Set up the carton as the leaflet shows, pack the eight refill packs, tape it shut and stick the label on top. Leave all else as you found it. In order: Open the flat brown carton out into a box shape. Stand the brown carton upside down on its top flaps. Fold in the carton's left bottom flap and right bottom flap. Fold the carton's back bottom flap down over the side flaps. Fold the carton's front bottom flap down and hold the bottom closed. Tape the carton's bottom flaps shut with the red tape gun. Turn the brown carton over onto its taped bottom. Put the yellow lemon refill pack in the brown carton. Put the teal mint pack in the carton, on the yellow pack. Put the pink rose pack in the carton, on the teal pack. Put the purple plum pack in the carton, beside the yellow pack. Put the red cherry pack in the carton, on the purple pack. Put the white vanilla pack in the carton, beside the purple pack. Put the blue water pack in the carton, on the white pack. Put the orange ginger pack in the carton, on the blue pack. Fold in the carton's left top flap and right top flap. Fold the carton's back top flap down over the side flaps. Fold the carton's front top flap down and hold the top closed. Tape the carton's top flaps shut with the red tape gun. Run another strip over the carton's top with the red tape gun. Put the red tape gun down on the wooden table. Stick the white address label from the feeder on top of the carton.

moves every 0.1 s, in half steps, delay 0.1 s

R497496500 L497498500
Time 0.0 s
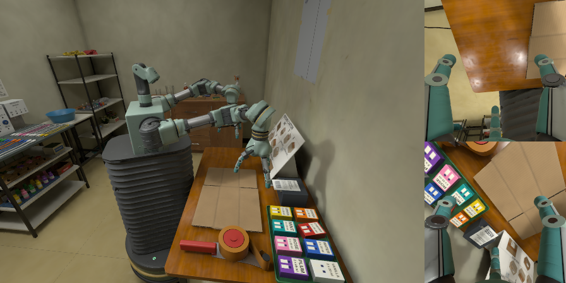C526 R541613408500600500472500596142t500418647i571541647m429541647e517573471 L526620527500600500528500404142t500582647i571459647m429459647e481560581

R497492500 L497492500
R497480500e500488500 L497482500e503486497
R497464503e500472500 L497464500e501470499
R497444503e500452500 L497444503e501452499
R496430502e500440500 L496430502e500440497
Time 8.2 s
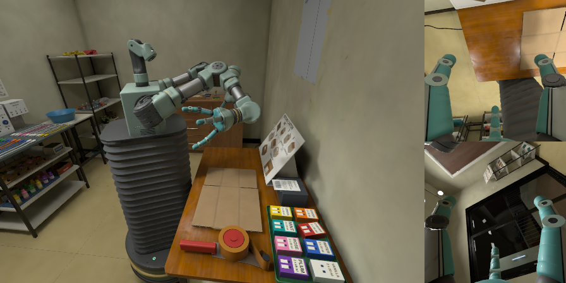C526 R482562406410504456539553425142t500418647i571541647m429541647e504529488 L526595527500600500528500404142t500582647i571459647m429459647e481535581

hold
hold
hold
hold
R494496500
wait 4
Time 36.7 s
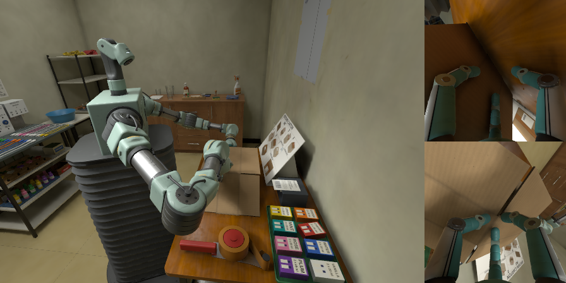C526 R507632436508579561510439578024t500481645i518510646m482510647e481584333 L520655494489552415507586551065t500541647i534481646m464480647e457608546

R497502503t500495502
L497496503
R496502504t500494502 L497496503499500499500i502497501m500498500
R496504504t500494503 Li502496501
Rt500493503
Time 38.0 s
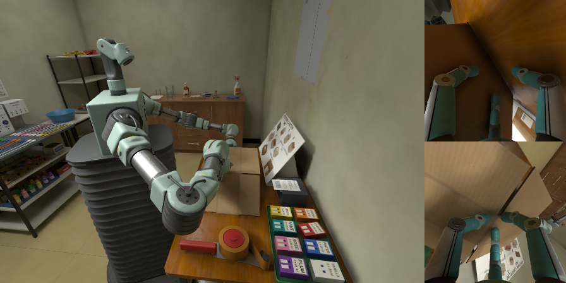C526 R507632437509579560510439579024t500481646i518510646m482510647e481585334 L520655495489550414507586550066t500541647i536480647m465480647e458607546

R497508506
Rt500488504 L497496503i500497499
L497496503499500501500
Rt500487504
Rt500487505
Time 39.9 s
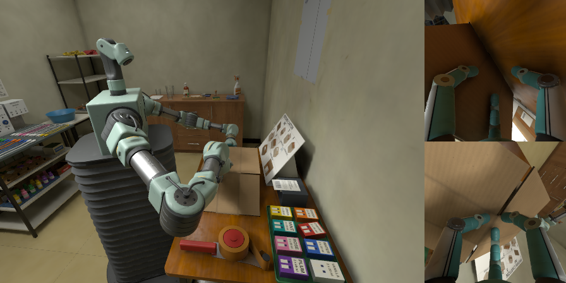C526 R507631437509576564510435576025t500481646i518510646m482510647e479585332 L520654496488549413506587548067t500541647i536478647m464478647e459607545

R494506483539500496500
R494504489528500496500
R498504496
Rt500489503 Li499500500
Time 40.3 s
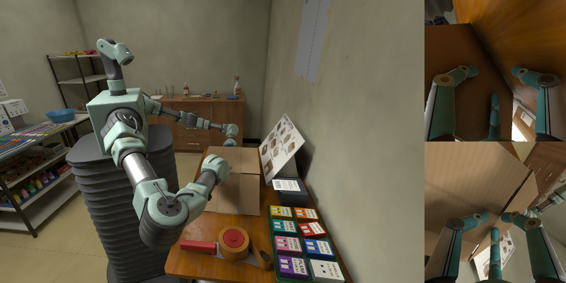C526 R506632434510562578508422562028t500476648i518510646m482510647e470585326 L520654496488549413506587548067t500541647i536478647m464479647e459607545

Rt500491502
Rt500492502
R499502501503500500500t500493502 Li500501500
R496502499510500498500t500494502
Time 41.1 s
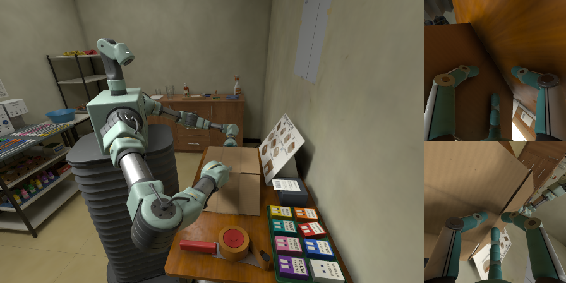C526 R506632433511555583507416554028t500475648i518510646m482510647e467585324 L520655496488549413506587548066t500541647i536479647m464479647e459607545

Rt500498501
Rt500499501
Rt500500501 L497496500
R497498500t500501500
L497496500499500499500
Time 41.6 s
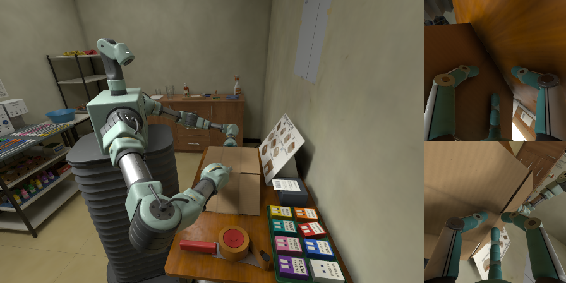C526 R506632433511554584507416553028t500476648i518510646m482510647e467585323 L520655496488549413506587548066t500541647i536479647m464479647e458607545

Rt500501499 L496494499
Rt500501499
Rt500502499 L496496499
hold
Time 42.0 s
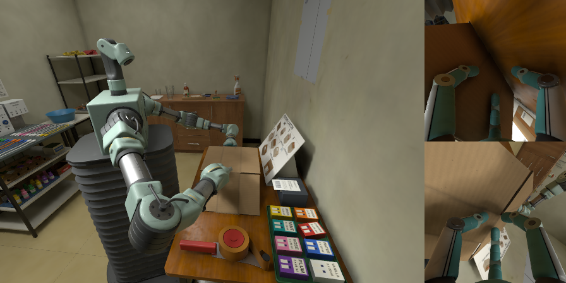C526 R506632433511553584507415553027t500477647i518510646m482510647e467585323 L520654496488548413507588548066t500541647i536480647m464479647e458607546

Rt500502499
hold
hold
R503508491t500491500i507505500m493504500 Lt500508500i507496500m493496500
R509518481497500500500t500483500i515509500m485509500 L494498503501502496500t500517500i514492500m486492500
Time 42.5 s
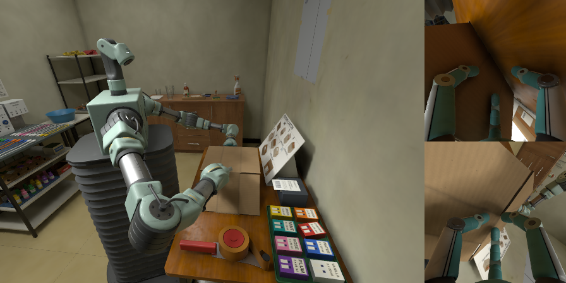C526 R506632433511553584507415553026t500479646i518510646m482510647e467584323 L520654496488548413507588548066t500541647i536480647m464479647e458607545

R524526462489498498500t500479500i516510500m484510500 L495498509502508483500t500523500i520488500m480488500
R536526449481496496500t500481500 L495498514503516467500t500519499i518489499m482489499
R540518439471494493500t500484501i506503500 L499498518505528445500t500521499m486490499
R536508435463494490500t500490501m498501500 L506496522509538426500t500522498i504498499m491492498
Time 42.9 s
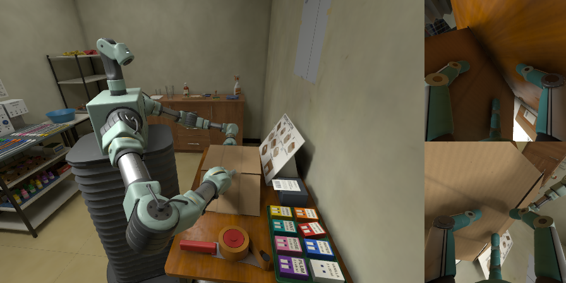C526 R509635428511557582506418557061t500461646i533520646m467519647e466584323 L520653496489549414514587548100t500551647i554469647m447471647e458607547

R520496431457494487500 L515492519515548413500t500524498i499500500m494494499
R506494429453496486500t500506499i492496498m507495498 L520486511519554406500t500524497
R493494425450500483500t500519497i480489494m519488494 L525478496522560403500t500521496m499497499
R489498424450504483500t500529493i469482487m530482487 L529472486523564404500t500514496
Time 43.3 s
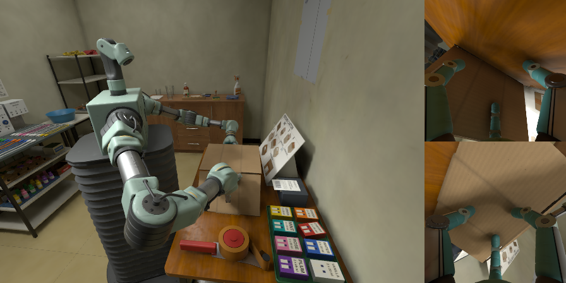C526 R513637415513574566499434575062t500455646i532518646m469518646e465577320 L522652499493560421564564543123t500571646i557467646m439465646e457604551

R486502427453508481500t500500501i508504502m492504502 L533466473526568407500t500497500m503502500
R486508430457510479500 L533468465529570410500t500489503m504504501e524476486
R486516435465512479500 L534472455529574415500t500488503m504504501
R486522441474514478500 L532478451529576418500
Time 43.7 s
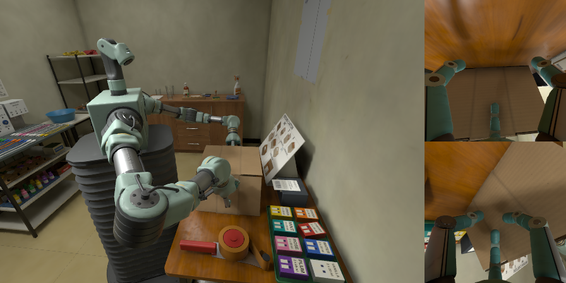C526 R512638403523586545496455589055t500462646i530517646m470517646e461572318 L528648495499573432597517518120t500571646i557467647m441466646e460599550

R490526449486512479500m497502500 L531484449528574425500
R490530458496508480500 L528488449526570434500
R492528471505504483500 L520492458521558448500t500499500
R494524480507502487500 L513494468514544464500
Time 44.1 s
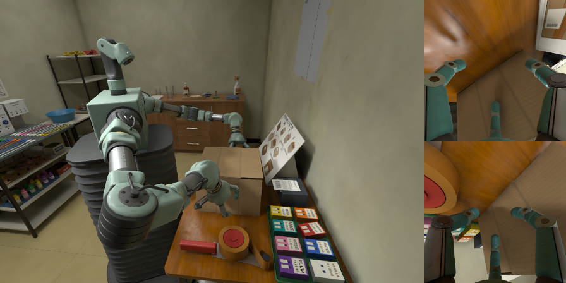C526 R511642396534587536497462593065t500459647i535520647m465520647e458570316 L533647488505581441597482482116t500566647i557467647m443467646e463596547

R497516492 L505498483508526477500
R499508499
R499502501501500499500 L499498499
hold
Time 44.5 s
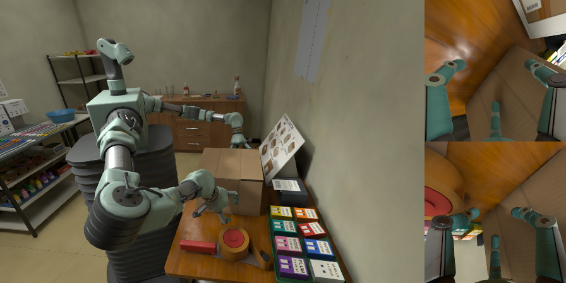C526 R511646393539584538496460592065t500459647i535520647m465520646e455568314 L535646484507584446587468462115t500565647i557467647m443467646e465595545

L497496500500500500500
hold
hold
hold
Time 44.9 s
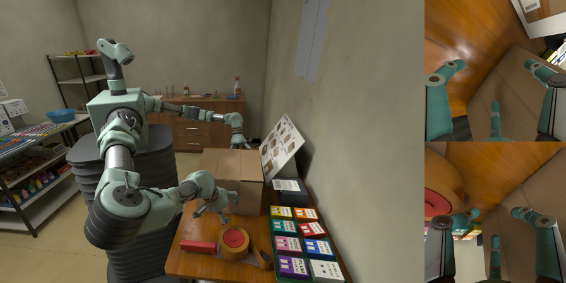C526 R511646393539583539496460591065t500459647i535520647m465520646e455568314 L535646484507584446587468462115t500565647i557467647m443467646e465595545

L499498501
hold
Rt500510500i510506500m490506500
Rt500516500i516510500m484510500
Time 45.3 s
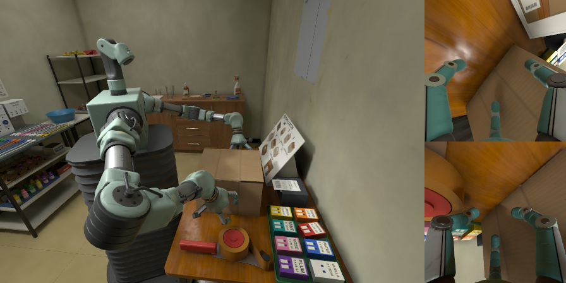C526 R511646393539583539496460591065t500459647i535520647m465520646e455568314 L535647484507584446587468462115t500565647i557467647m443467646e466595544

hold
hold
hold
hold
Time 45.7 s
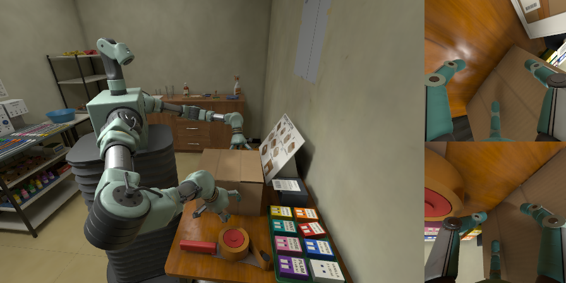C526 R511646393539583539496460591078t500475647i550529647m450529647e455568314 L535646484507584446587468462115t500565647i557467647m443467646e466595544

Ri501500500
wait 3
R497498503 L497498494
R497498506 L497498489500502500500
R497498509500502500500 L498498482
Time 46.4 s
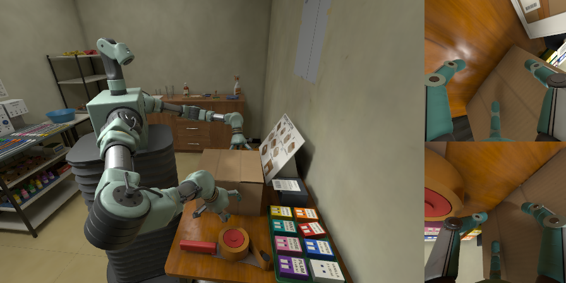C526 R511646393539583539496460591080t500475647i551530647m449530646e455568314 L535647484507584446587468462115t500565647i557467647m443467646e466595544

R498496511 L496496480
R498496511 L497496483
R499496513 L497496486
R499496513
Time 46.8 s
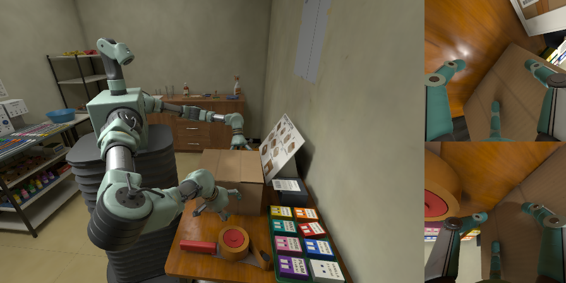C526 R511646395539584539497459591080t500475647i551530647m449530646e456570315 L535646481507584446586468461115t500565647i557467647m443467646e466595543

R499498513 L497498492
Rm499503500 L497498494
R499498507i500502500m499505500
Ri501504500m499508501
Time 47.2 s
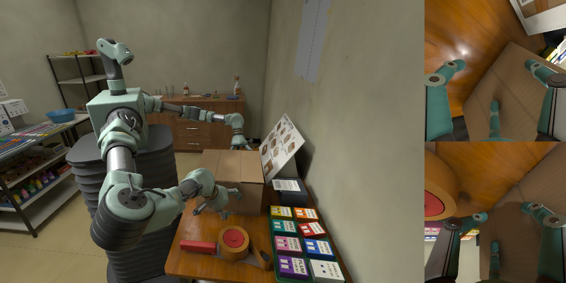C526 R511646396539583538497459591078t500475647i552528647m448527646e457571315 L535646480507584446586468461114t500565647i557467647m446466646e467595542

Ri501506500m499510501 Lm496502501
Ri501508500m499512500 Lm495502501
Ri502508500m499512499
Ri503508499 Lm493503500
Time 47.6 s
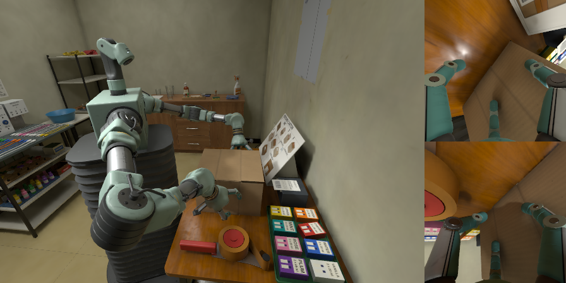C526 R511646395540584538497460591080t500475647i551530647m448531648e457571315 L535646481506584446586468461113t500565647i557467647m448466647e467595542

Lm491503500
R499494507 L497498494m490503499
R499484507502498504500 L497486494500498497500m489503499
R497470509503500511500 L498472493501498493500m488504499
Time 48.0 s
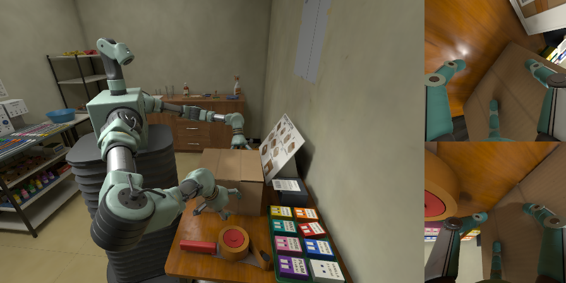C526 R511646395539584538497460591082t500475647i552532647m449533647e457570315 L535646481506584446586468460113t500565647i557467647m448466647e467594542

R496452507504502523500 L500450492500500489500
R492438509504504531500 L504432490501502484500m486504498
R485430510507508539500 L508422488501506482500m485504498
R478428515509510546500 L515420487502510480500m484504498
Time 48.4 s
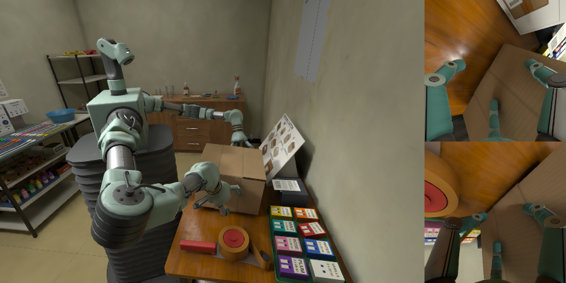C526 R510640395530587538504459591082t500475647i552532646m449534647e457569315 L536639481510584446583463459112t500565647i557467647m448466647e467592544

R471434517512516552500 L519424482501514479500m484504497
R464438518513518556500 L523428478501518476500m483504497
R458446521516522559500 L524436474499520475500m483504497
R454452523519524562500 L527440471498522473500m482504497
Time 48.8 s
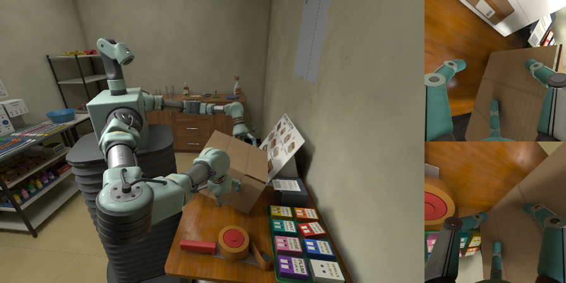C526 R505630396509590542524457587082t500475647i552532646m449533647e458567316 L540628479516583446574454451113t500565647i557467647m446467647e468586545

R451458526524528563500 L526448469496524472500
R450466527525530564500 L526454466495526470500m482504497
R449476529528530561500 L523464464492526471500m482504497
R449484532531530561500 L523472461492526471500m481504497
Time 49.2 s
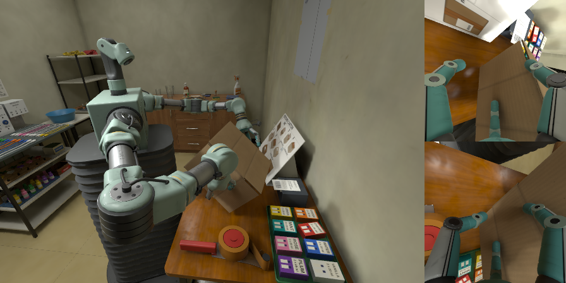C526 R497624400486584552552461576081t500475647i552532646m449532647e459567316 L545621476520580443559444442114t500565647i557467647m445467647e471583543

R447494533533532558500 L520482461489526471500
R448502536536532555500 L518492460488526472500
R449510537536532550500i500496500m499497499 L514500458486526474500m482504496
R450518539536532547500i500494500m499496498 L511508459485526475500m482504496
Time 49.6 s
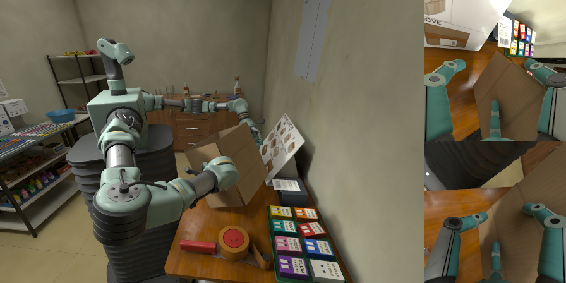C526 R489623404472567569575470559081t500475647i552532646m449531647e457567315 L549618471523574436539433437115t500565647i557467647m444467647e472583540

R453524539534532543500i499494501m499497498 L508516459485526475500
R455530537533532538500i499501501m499504499 L507520463484524477500
R458532537529530530500i499510501m499512500 L504522466484524479500m488502498
R459532536525530523500i501516500m499516501 L502522466482522481500m490503498
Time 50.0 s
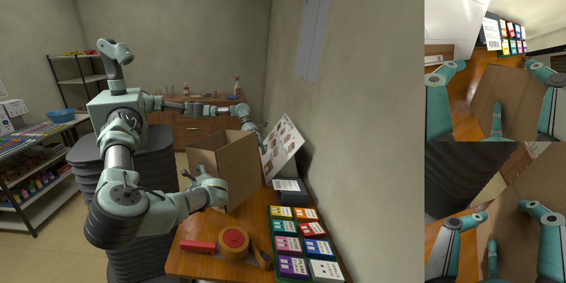C526 R481627410472546584589480541076t500475647i551522647m447523645e455568314 L552620465523566428520424438118t500565647i557467647m437469645e473587535

R463526534518528516500 L497520468482520484500m491503498
R467522532510526510500 L495516468484518485500m490501498
R473516529504520504500 L492512473485514489500m489501498
R478512523503516500500i502502499m501501500 L491510478490512493500
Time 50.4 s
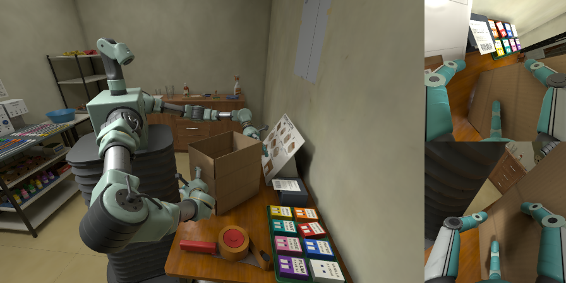C526 R475631415481535592595485526080t500475647i551529647m448530647e454570314 L553623461520558421505419442114t500565647i557467647m443470647e473591530

R487510517i503503498m501499500 L491510483491508497500m487499498
R493508510500508500500i504505497m501496499 L492510488m487498498
Ri504509497 Lm487497498
R499502504i502513498m497501500 Lm487496498
